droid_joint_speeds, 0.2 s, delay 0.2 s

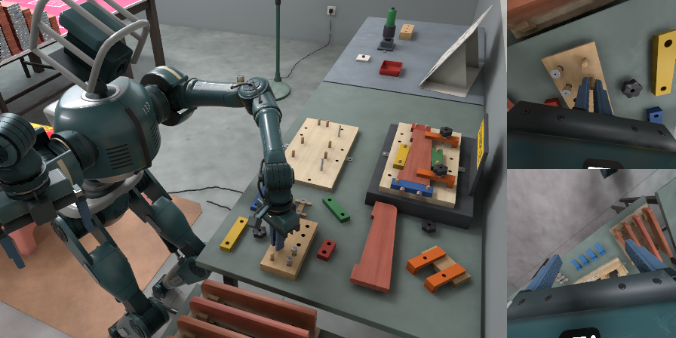R joints 158 66 -124 99 -60 115 -133, 350 -377 1086, 1 0 -100, 26 97 1, 110. L joints 102 7 -111 63 -70 79 -59, 554 30 830, 0 0 -100, -94 35 0, 9. Torso joints 253. Base. Camera 926 -588 1605, -46 65 -60, 83 56 -3

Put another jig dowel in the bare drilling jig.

[0.01, -0.01, 0.01, -0.02, 0.01, 0.02, -0.01, 0.00, 0.34, 0.60, -0.15, 0.79, 0.09, -0.07, 0.10, 1.00, -0.008, 0.000, 0.000, 0.00]
